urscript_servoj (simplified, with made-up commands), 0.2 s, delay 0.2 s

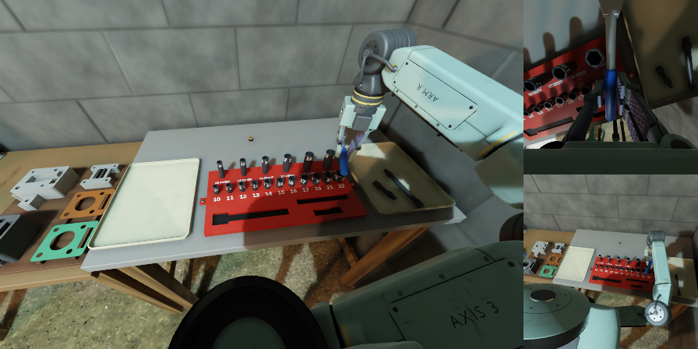R joints 91 111 -77 96 -68 100 32, 606 -311 116, 0 -1 -100, -40 -92 1, 19. Torso joints 580. Base. Camera 235 -13 460, 68 -11 -73, -16 -99 0
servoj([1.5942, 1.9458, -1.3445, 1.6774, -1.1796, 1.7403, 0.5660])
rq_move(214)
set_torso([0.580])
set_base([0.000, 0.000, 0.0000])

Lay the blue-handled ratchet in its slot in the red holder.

servoj([1.6216, 1.8942, -1.2001, 1.9446, -1.1250, 1.7793, 0.0588])
rq_move(254)
set_torso([0.579])
set_base([0.000, 0.000, 0.0001])
